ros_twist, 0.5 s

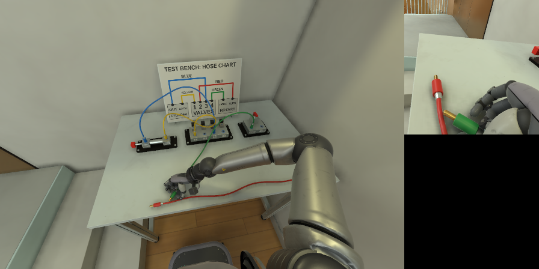R 340 70 0, -45 36 -82, 62 78 0, 15, tips 15 20 90, 14 58 92, 5 37 63, -8 34 55. Base. Camera 129 -14 581, 66 -10 -74, -15 -99 0

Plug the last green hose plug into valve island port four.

twist: {linear: {x: 0.000, y: 0.000, z: 0.000}, angular: {x: 0.00, y: 0.00, z: 0.00}}
gripper: {position: 0.007}
thumb: {thumb_x: -0.001, thumb_y: 0.009, thumb_z: 0.000}
index: {index_x: 0.002, index_y: -0.013, index_z: 0.000}
middle: {middle_x: 0.000, middle_y: 0.000, middle_z: 0.000}
ring: {ring_x: 0.000, ring_y: 0.000, ring_z: 0.000}
cmd_vel: {linear: {x: 0.000, y: 0.000}, angular: {z: 0.000}}
